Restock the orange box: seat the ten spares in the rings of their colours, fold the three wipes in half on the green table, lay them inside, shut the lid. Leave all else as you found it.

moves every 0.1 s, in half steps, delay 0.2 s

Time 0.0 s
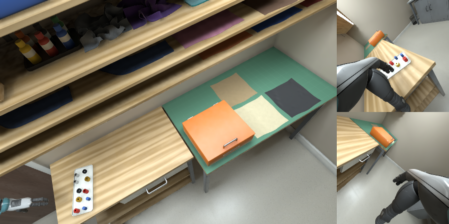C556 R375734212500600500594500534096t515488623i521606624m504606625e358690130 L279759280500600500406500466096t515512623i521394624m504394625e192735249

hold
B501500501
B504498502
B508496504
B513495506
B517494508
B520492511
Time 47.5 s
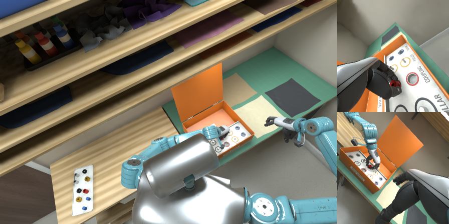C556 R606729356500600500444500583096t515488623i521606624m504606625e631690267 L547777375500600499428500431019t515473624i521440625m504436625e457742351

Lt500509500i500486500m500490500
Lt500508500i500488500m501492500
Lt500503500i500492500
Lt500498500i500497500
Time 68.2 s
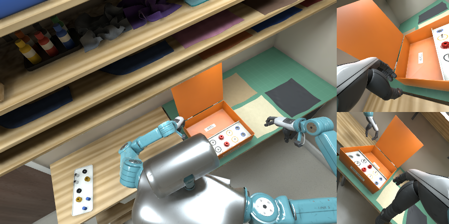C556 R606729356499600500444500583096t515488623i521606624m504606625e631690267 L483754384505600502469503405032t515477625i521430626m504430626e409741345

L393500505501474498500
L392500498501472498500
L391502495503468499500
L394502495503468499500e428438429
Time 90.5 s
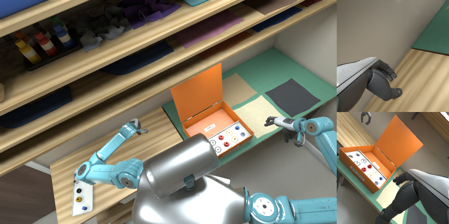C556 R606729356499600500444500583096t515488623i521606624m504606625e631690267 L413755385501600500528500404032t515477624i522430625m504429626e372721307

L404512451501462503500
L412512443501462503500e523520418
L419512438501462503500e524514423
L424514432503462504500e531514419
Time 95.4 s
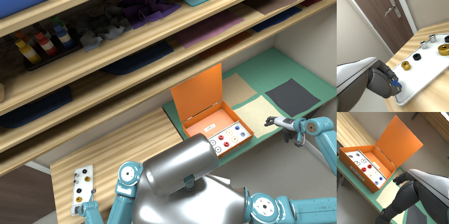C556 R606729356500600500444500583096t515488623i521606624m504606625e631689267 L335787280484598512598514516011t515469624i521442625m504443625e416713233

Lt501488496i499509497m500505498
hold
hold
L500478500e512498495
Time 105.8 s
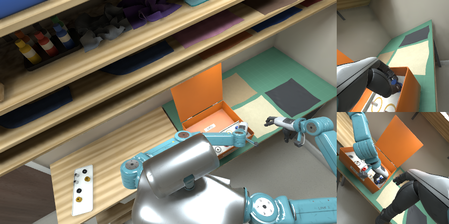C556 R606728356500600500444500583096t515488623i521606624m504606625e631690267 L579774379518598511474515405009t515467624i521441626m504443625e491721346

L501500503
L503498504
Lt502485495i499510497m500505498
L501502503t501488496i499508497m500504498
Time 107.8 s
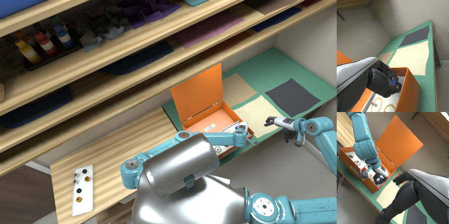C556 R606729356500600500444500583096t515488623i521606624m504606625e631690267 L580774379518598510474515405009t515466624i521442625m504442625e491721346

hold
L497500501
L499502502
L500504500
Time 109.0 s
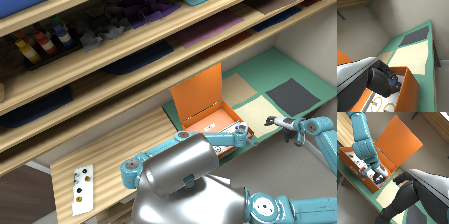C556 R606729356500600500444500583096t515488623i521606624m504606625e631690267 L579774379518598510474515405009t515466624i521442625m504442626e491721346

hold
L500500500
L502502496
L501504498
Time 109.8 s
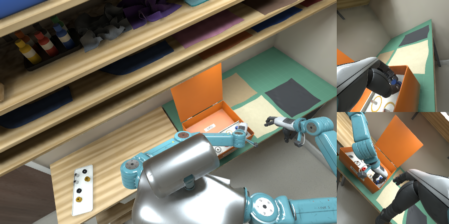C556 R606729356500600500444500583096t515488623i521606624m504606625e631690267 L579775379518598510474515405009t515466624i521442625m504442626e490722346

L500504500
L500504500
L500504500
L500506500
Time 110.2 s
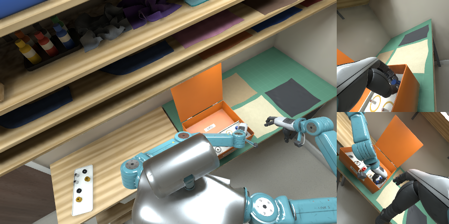C556 R606729356500600500444500583096t515488623i521606624m504606625e631690267 L579776379518598510474515405009t515466624i521442625m504442626e490722346

L500506500
L500508500
hold
hold
L500506500497500501500t502483494m500508496
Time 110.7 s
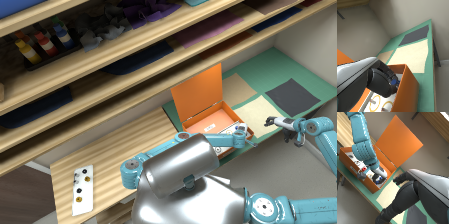C556 R606728356500600500444500583096t515488623i521606624m504606625e631690267 L579776379518598510474515405009t515466624i521442625m504442626e491722346

L499504502496500503500
L499504502496500503500
L500500500500500500500
hold
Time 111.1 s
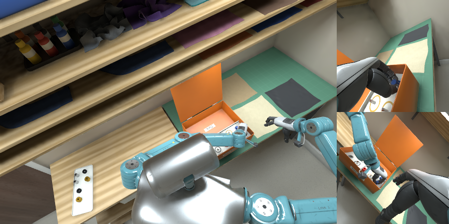C556 R606729356500600500444500583096t515488623i521606624m504606625e631690267 L579776379517598509473513405009t515466624i521442625m504442625e491722346

hold
hold
hold
Lt501487496i500510497m501505498
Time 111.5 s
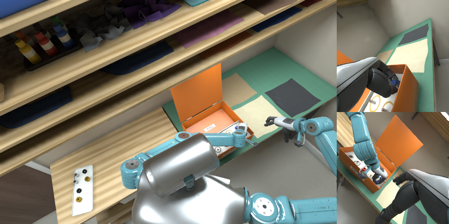C556 R606729356500600500444500583096t515488623i521606624m504606625e631690267 L579776379517598509473513405009t515466624i521442625m504442625e491722346

Lt500496499i500503499m500502499
L500498500t500501500i500499500m500499500
Lt500501500i499498500m500499500
Lt500501500i499498500m500498500
Lt500502500i500498500m500498500
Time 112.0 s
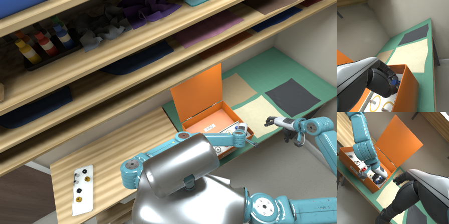C556 R606729356500600500444500583096t515488623i521606624m504606625e631690267 L579776379517598509473513405012t515468624i522440626m503441626e491722346

Lt500505500i500495500m500494500
hold
Lt501502501
Lt501502501
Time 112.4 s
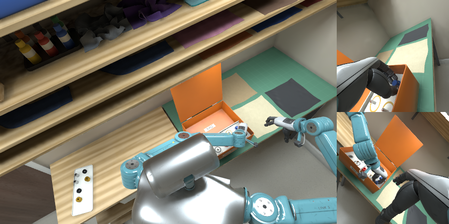C556 R606729356500600500444500583096t515488623i521606624m504606625e631690267 L579776379517598509473513405019t514471624i521436626m504437626e491722346

hold
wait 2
L500482500t501502500i500499500m501499500
L497458501t501503500
L478438505t500501500e471472546
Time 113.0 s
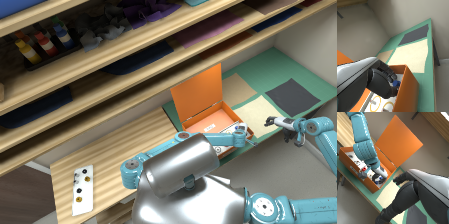C556 R606729356500600500444500583096t515488623i521606624m504606625e631690267 L579776379517598509473513405023t515473625i521434626m504434626e491721346

L452432508t500499500e448470566
L425442508e426484569
L411456505499502502500e415506556
L403470502498506504500
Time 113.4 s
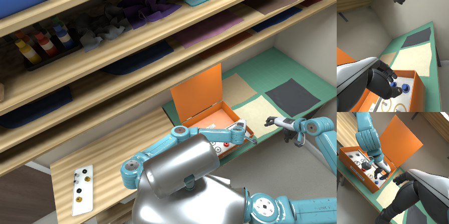C556 R606729356499600500444500583096t515488623i521606624m504606625e631690267 L574765380518598509473514405026t516474625i521433626m504433626e485717354

L402480496496508507500
L400488491496508507500
L400490486496508507500
L398492486498510508500e409496522
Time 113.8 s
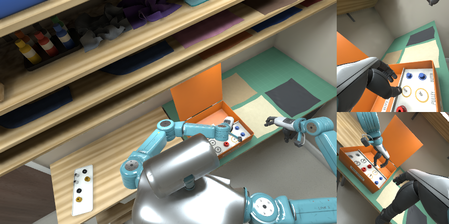C556 R606729356499600500444500583096t515488623i521606624m504606625e631690267 L552757380516598508469512406025t516473625i521433626m504433626e462719366

L398492486498510508500e408492519
L398494486496508507500e407492512
L400496486496508507500e406492505
L399498488496508507500e404488500
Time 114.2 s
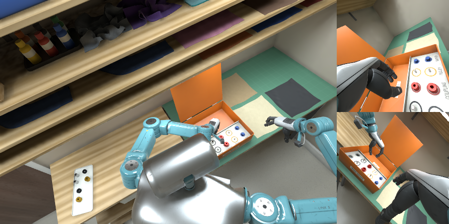C556 R606729356499600500444500583096t515488623i521606624m504606625e631690267 L531755377512599506462510408025t516473625i521433626m504433626e443719370

L399498493496508507500
L398500499496502507500
L399500506496496507500
L399502511497488505500
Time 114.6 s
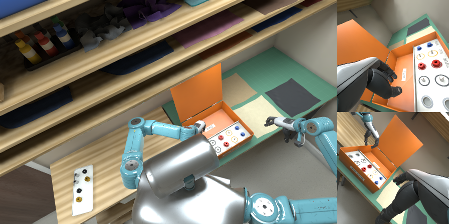C556 R606729356499600500444500583096t515488623i521606624m504606625e631690267 L512754375508600504458507410025t516473625i521433626m504433626e427717370

L401504516497484505500e410476469
L401506520497482505500e413470464
L403506526498482504500e414470458
L404508528498482504500e415470451
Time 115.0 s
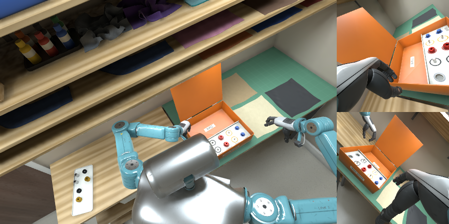C556 R606728356499600500444500583096t515488623i521606624m504606625e631690267 L491755377504600502464504407025t516473625i521433626m504433626e407713364

L406508532498482504500
L416508530498484504500
L429508527498486504500
L447506521499490502500
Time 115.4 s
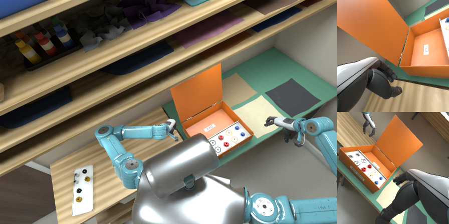C556 R606728356500600500444500583096t515488623i521606624m504606625e631690267 L468756383501600501477501403025t516473625i521433626m504433626e387705352

L463504515499494502500
L482502509500496500500
L494502504
hold
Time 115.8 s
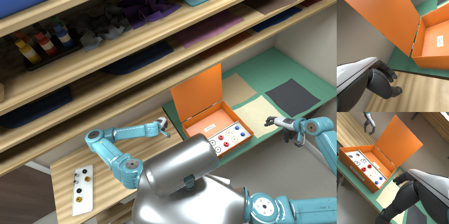C556 R606729356500600500444500583096t515488623i521606624m504606625e631690267 L458757387500600500483500401025t516473625i521433626m504433626e382702347

L500500500
hold
hold
Le502516496
Le503532490
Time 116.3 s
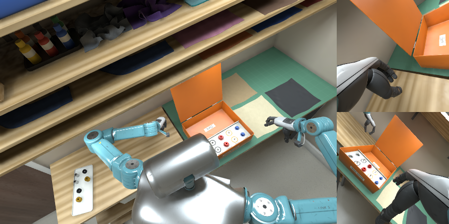C556 R606729356500600500444500583096t515488623i521606624m504606625e631690267 L458758387501600500484501401025t516473625i521433626m504433626e382702347

Le502536487
Le504538487
Le506538487
Le507540486
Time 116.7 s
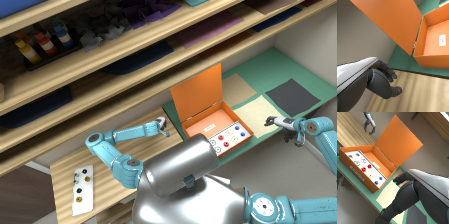C556 R606728356500600500444500583096t515488623i521606624m504606625e631690267 L458757387501600500484501401025t516473625i521433626m504433626e382709344

Le510544485
Le513550482
Le517554479
Le520556478
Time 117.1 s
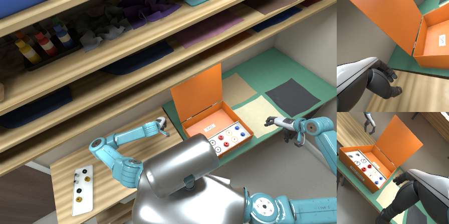C556 R606729356500600500444500583096t515488623i521606624m504606625e631690267 L458757387501600500484500401025t516473625i521433626m504433626e384718341

Le525560477
Le532564476
Le538566472
Le545566471
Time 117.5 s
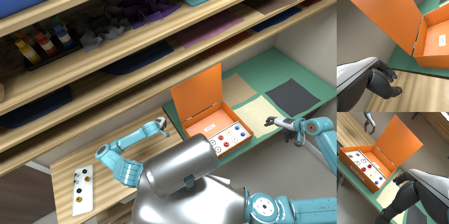C556 R606729356500600500444500583096t515488623i521606624m504606625e631690267 L458758387501600500484500401025t516473625i521433626m504433626e387727337

Le553566470
L488502501499498502500t499505500i500495500m500495500e530542475
L470504503499492502500t499509500i500491500m500490500e493506479
L443504503500484500500
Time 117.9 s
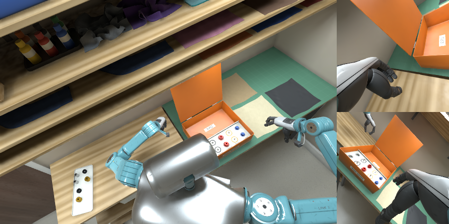C556 R606729356500600500444500583096t515488623i521606624m504606625e631690267 L458758387501600500484500401025t516473625i521433626m504433626e396741331

L418506500500478500500
L403508497500474500500
L398510494502474501500
L398510490501472503500
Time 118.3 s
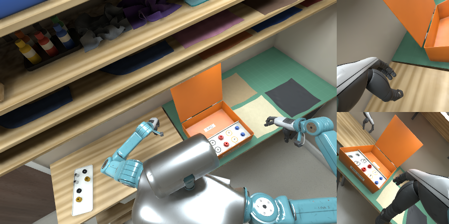C556 R606729356500600500444500583096t515488623i521606624m504606625e631690267 L444759388501600500496500400042t515482625i521425626m504424626e391740324

L399510484499472502500
L401510478499470502500e491502424
L402512472499470502500e507514421
L402512468499470502500
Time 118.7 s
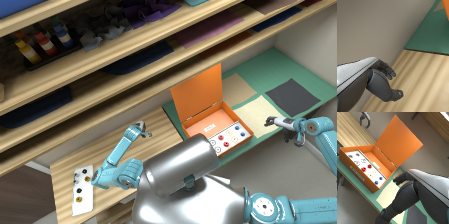C556 R606729356499600500444500583096t515488623i521606624m504606625e631690267 L420761384501600500519500402043t515482625i521424626m504423626e382736305

L403512461499470502500
L408512455499470502500
L415512447500472500500
L418512440500474500500
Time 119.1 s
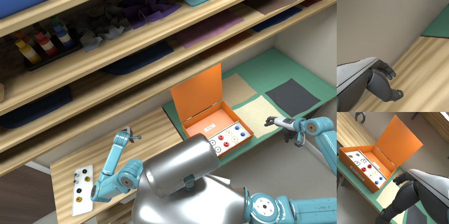C556 R606729356500600500444500583096t515488623i521606624m504606625e631690267 L400764376500600499540499408043t515482625i521424626m504423626e385738289

L421512434501476503500
L425512430501476503500
L431512426499478502500
L432512424500478500500
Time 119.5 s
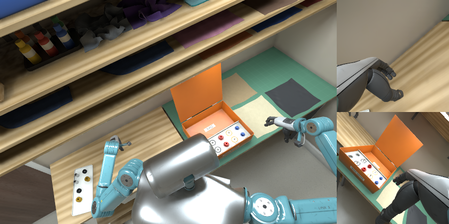C556 R606729356500600500444500583096t515488623i521606624m504606625e631690267 L385766365500600500554500416043t515482625i521424626m504423626e389738276

L433512423500476500500
L433512423499476502500
L435512424499478502500e531480446
L432512424500482500500
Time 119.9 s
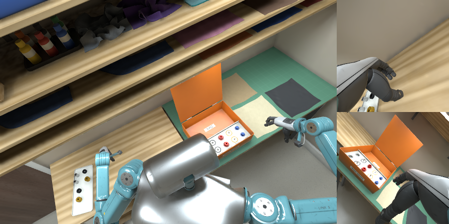C556 R606729356500600500444500583096t515488623i521606624m504606625e631689267 L371768349500600500567500426043t515482625i521424626m504423626e397736261

L431510424500488500500
L431508424
L433508423
L433506423e515476474
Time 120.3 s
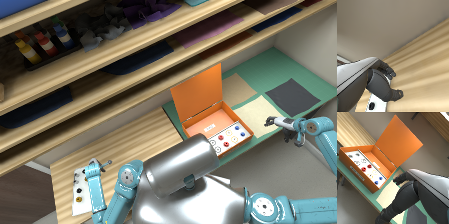C556 R606728356500600500444500583096t515488623i521606624m504606625e631690267 L356770332500600500575500434043t515482625i521424626m504423626e403731251

L434506421e518490482
L434506421e517504493
L434510421e512508499
L433512423e499502502
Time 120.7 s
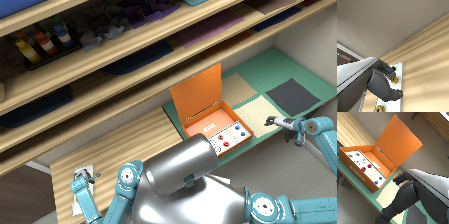C556 R606729356500600500444500583096t515488623i521606624m504606625e631690267 L341772314500600500575500434043t515482625i521424626m504423626e407726244

L432516424e492510512
L439522434e488512516
L451532449e485510517
L466536465
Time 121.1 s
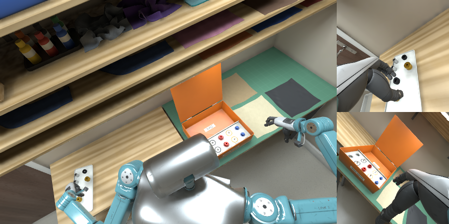C556 R606728356500600500444500583096t515488623i521606624m504606625e631690267 L327775298500600500575500434043t515482625i521424626m504423626e406728246

L478536480
L489530490
L497524496
L500518500
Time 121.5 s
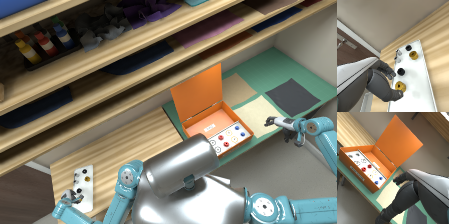C556 R606729356500600500444500583096t515488623i521606624m504606625e631690267 L322782293500600500575500434043t515482625i521424626m504423626e404729248

L500518500
L500518500
L500518500
L500512500
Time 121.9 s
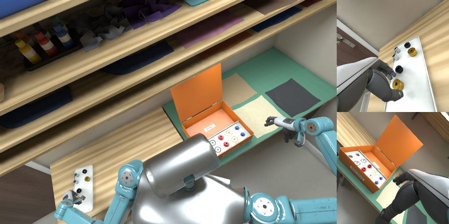C556 R606729356500600500444500583096t515488623i521606624m504606625e631690267 L322786293500600500575500434043t515482625i521424626m504423626e404731250

L500506500
hold
hold
hold
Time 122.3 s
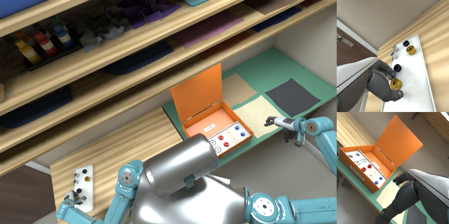C556 R606729356500600500444500583096t515488623i521606624m504606625e631690267 L322788293500600500575500434043t515482625i521424626m504423626e405731250

Lt501493500i500507500m500506500
hold
Lt500494500i500507500m500506500
Lt500495500i500507500m500506500
Lt500495500i500507500m500506500
Lt500495500i500507500m500506500
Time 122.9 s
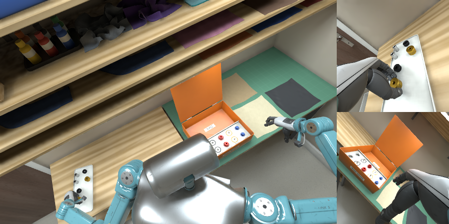C556 R606729356500600500444500583096t515488623i521606624m504606625e631690267 L322788293500600500575500434030t515476625i521431626m504429626e405731250

Lt500500499i500501499m500506499
Lt500494498i500506498m500502499
Lt501485496i499510497m500503498
Lt502479495i499512497m500504498
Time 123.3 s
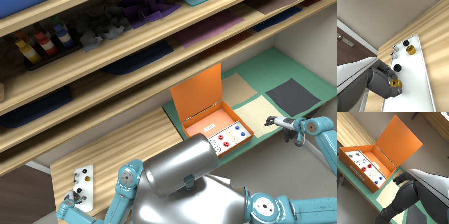C556 R606729356500600500444500583096t515488623i521606624m504606625e631690267 L322788293500600500575500434024t515475625i521436626m504435626e405731250

Li499512496m500505498
Li499513496
Lm500506498
Lt502481494
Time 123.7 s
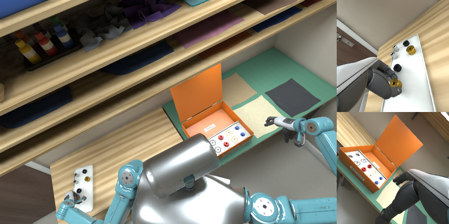C556 R606729356500600500444500583096t515488623i521606624m504606625e631690267 L322788293500600500575500434022t515473624i521436626m504435625e405731250

Li500514495
Lt502480494
hold
L500496500
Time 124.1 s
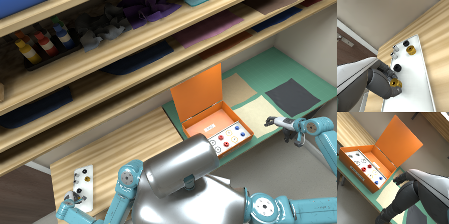C556 R606729356500600500444500583096t515488623i521606624m504606625e631690267 L322788293500600500575500434022t515473624i521437626m504435625e405731250

L500478500
L501454503
L505430516500504500500
L511418532500508500500
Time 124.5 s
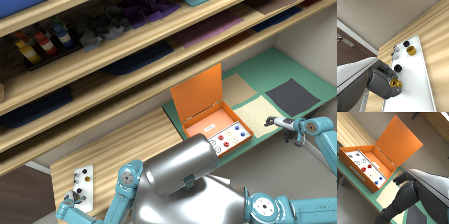C556 R606729356500600500444500583096t515488623i521606624m504606625e631690267 L322785293500600500575500434021t514472624i522437626m504435625e404730249

L523426558500512500500e486490502
L534442577500514500500t504480493i498514495e490512515
L547462586500516500500e491516518
L558476586501518498500e490510515
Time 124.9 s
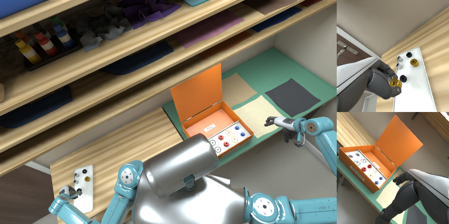C556 R606729356500600500444500583096t515488623i521606624m504606625e631690267 L325770302500600500571500429021t514472624i522437626m504435625e402727248

L566484584501520498500
L569488581500518500500
L572492580500518500500
L573492578501518498500
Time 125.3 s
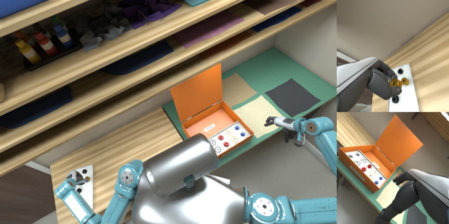C556 R606729356500600500444500583096t515488623i521606624m504606625e631690267 L336765317500600500562500422021t515472624i521436626m504435625e401729250

L574492576501518498500
L577492575500518500500
L577492574500520500500
L578490572501524498500
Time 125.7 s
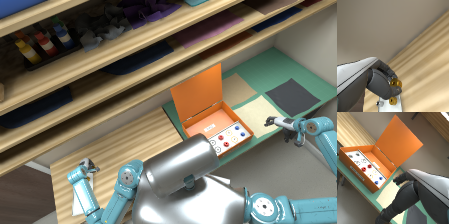C556 R606729356500600500444500583096t515488623i521606624m504606625e631690267 L351763334500600500552500415021t515472624i521436626m504435625e400731254

L577490574501530498500
L577490574500532500500
L577490574500532500500t502480494m501507497
L578488572501534498500
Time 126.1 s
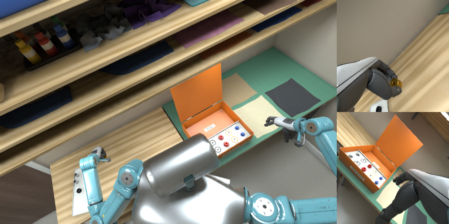C556 R606729356500600500444500583096t515488623i521606624m504606625e631690267 L367761349500600500536500407021t515472624i521436626m504435625e395733260

L579488570501534498500
L582490569500534500500
L584490566500534500500
L586490560501534498500
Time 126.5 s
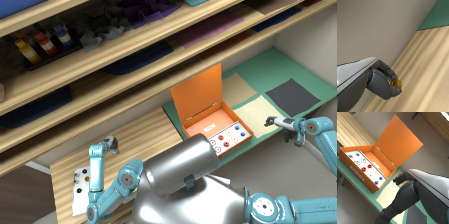C556 R606729356500600500444500583096t515488623i521606624m504606625e631690267 L384759365500600500513500401021t515473624i521437626m504435625e386733272

L593490552501534498500
L596488545501532498500
L600488533501530498500
L604488524501528498500
